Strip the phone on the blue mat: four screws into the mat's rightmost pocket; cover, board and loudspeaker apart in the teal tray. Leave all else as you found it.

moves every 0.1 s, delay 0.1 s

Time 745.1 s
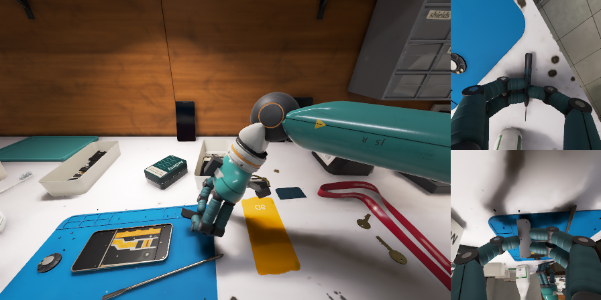C529 R486564305446584491512498401012t500483629i512513630m488513631e581513271 L407569274501600502436502423002t500511630i512492631m488492631e363463233 E499529

hold
hold
R501501501
R502502501
R502502502
R502502502
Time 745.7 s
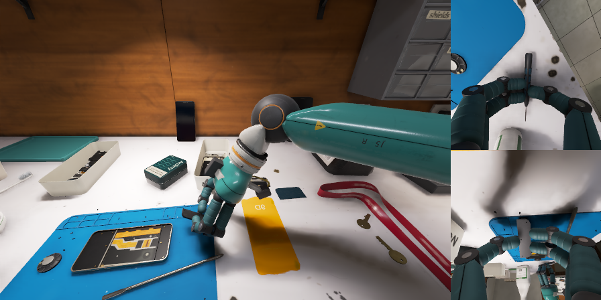C529 R487565306446584492512498401012t500483629i512513630m488513631e581514270 L407569274501600502436502423002t500511630i512492631m488492631e363463233 E499529

hold
R501502500
hold
R501501500
R501501500
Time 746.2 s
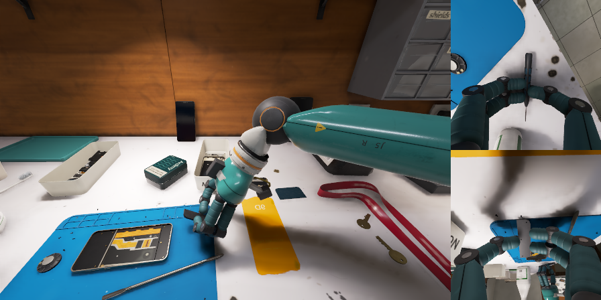C529 R487565306446584492512498401012t500483629i512513631m488513631e582514270 L407569274501600502436502423002t500511630i512492631m488492631e363463233 E499529

R502501500
R502501500
R502500500
R502500500
R502500501
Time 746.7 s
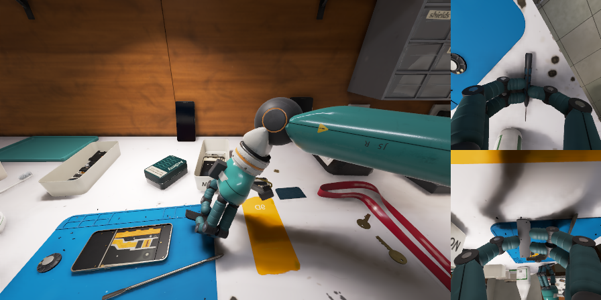C529 R488566306446584492512498401012t500483629i512513631m488513631e582514270 L407569274501600502436502423002t500511630i512492631m488492631e363463233 E499529

hold
R501500500
hold
hold
R502500500 Li500504498m500504498
R504500500
